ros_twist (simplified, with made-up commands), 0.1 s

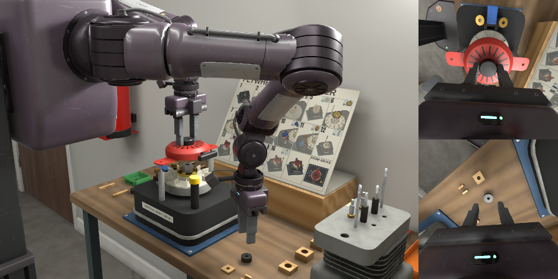R 375 -257 80, -1 0 -100, 47 88 0, 42. L 417 -5 251, 0 0 -100, 100 -1 0, 39. Base. Camera -332 -818 598, 68 66 -30, 70 -72 0

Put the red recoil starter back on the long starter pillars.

right_twist: {linear: {x: 0.000, y: -0.002, z: -0.074}, angular: {x: 0.03, y: -0.01, z: 0.28}}
right_gripper: {position: 0.042}
left_twist: {linear: {x: 0.000, y: 0.000, z: 0.000}, angular: {x: 0.00, y: 0.00, z: 0.00}}
left_gripper: {position: 0.030}
cmd_vel: {linear: {x: 0.000, y: 0.000}, angular: {z: 0.00}}
